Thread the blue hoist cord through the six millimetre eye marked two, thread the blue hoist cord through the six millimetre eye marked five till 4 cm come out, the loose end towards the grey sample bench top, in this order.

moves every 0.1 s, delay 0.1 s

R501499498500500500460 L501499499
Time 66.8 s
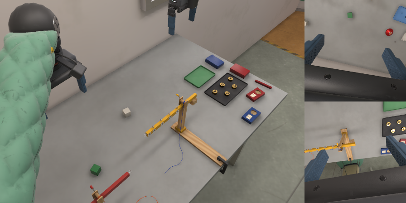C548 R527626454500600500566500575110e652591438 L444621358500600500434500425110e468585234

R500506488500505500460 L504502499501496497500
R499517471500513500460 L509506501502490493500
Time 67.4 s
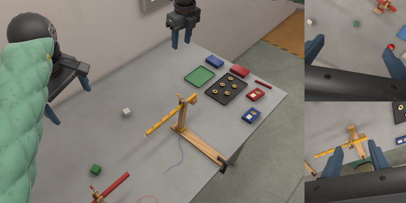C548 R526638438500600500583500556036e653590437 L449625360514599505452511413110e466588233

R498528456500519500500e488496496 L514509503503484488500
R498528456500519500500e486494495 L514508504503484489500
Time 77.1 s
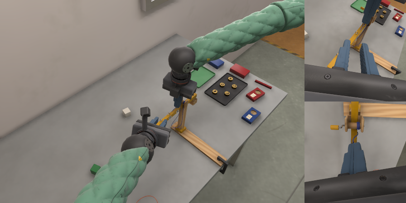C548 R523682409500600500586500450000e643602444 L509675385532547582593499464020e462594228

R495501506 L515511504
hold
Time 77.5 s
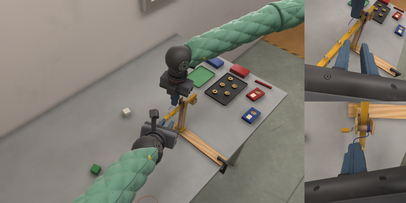C548 R522683412500600500586500450000e642603444 L514679387532547582593499464020e463592236

hold
hold
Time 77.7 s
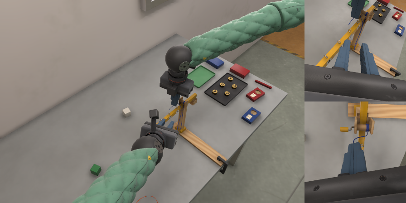C548 R522683412500600500586500450000e642603444 L514679387532547582593499464020e463592236

R500500499 L499499499
L498499499
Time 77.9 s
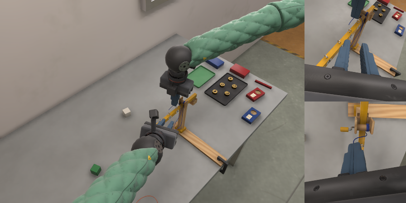C548 R522683412500600500586500450000e642603444 L514679387532547582593499464020e463592236

hold
hold
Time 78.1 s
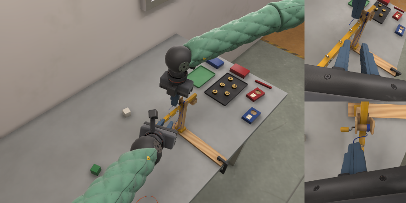C548 R521683412500600500586500450000e641603444 L514679387532547582593499464020e462593235

L501498499500501501500
hold
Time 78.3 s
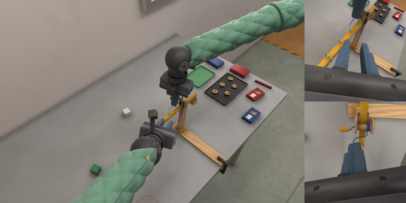C548 R521683412500600500586500450000e641603444 L513679387532547582593499464020e462593235

L501499499500500500496
R502499498502502499500
